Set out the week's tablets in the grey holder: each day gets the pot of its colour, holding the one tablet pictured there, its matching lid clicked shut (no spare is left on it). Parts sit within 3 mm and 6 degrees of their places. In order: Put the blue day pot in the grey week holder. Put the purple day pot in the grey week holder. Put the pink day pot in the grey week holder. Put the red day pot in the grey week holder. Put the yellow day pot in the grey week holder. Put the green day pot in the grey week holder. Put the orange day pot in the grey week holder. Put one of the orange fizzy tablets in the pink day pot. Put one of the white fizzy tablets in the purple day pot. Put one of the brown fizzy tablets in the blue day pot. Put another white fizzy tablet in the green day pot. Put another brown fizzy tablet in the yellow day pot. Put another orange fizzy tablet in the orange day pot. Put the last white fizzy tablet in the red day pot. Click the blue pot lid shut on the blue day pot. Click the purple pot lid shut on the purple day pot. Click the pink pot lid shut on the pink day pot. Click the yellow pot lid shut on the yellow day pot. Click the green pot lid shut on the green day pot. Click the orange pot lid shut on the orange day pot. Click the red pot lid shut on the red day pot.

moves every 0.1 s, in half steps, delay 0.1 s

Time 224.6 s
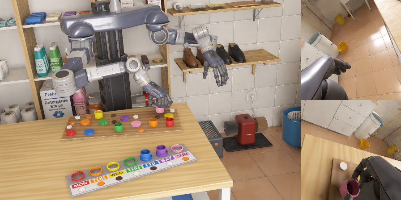C524 R501667598500600500593500463019t517522606i517569607m506544571r490540563l479539557e403621579 L564647625500600500453500588096t515512623i521394624m504394625r487393622l472396602e574626718

R507460440500514500500t500506498m500500497e501468494
R514472415500518500500m500500497r500500497l500500498e502480496
R517486399500520500500t500505498i501493498m500500497l500500498e506494499
R516494393500520500500t500502499i500495499m500500497r499501497l500500498e510498499
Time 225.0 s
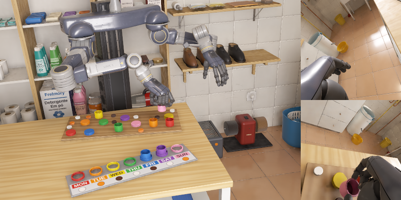C524 R504660583500600500588500453018t517523607i517569608m506544567r491540560l479539554e403616578 L564647625500600500453500588096t515512623i521394624m504394625r487393622l472396602e574626718

R516498393498520500500t500503499e516496497
R516498393498520500500t500504498i501494498m500501498l500501499e524492496
R518498393498520498500i501493497m500501498r500501499l500501499e530492497
R516498391498520498500t500505498i501492497e532496499
